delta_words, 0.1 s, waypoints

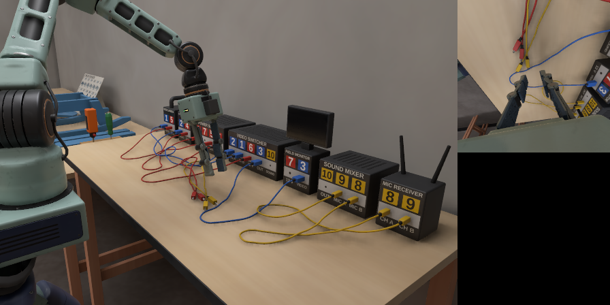R -36 315 892, 23 95 -20, 69 -1 73, 34. Base. Camera 415, 0 30 95, 100 0 0

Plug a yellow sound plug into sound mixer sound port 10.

R left 10 down 11 near 1 cw 5 B500500500
